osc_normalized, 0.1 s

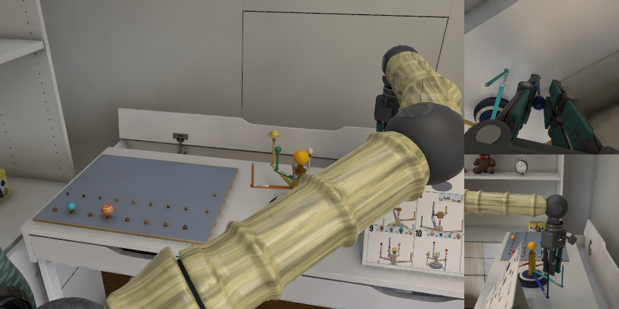R 815 -726 179, -4 -3 -100, -77 -64 5, 19. Camera -195 -419 669, 88 10 -46, 11 -99 0

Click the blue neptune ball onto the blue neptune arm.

[0.000, 0.000, 0.021, 0.000, 0.000, 0.000, 1.00]
